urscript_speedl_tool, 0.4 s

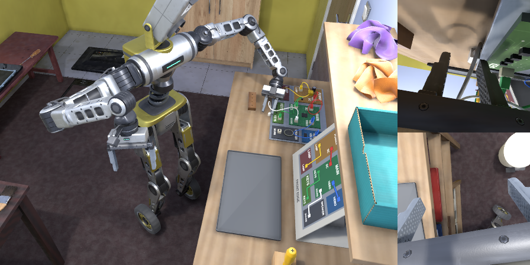R -202 826 688, 8 95 -30, -100 9 2, 110. L 345 1142 1306, -31 60 -74, 92 0 -39, 36. Base. Camera 1167, 0 70 71, 100 0 0

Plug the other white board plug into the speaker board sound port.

speedl(in_tool([0.000, 0.000, 0.000, 0.00, 0.00, 0.00]), a=5) # right
rq_move(0) # right
speedl(in_tool([0.002, -0.024, -0.002, 0.00, 0.00, 0.00]), a=5) # left
rq_move(172) # left
set_base([0.000, 0.000, 0.000])
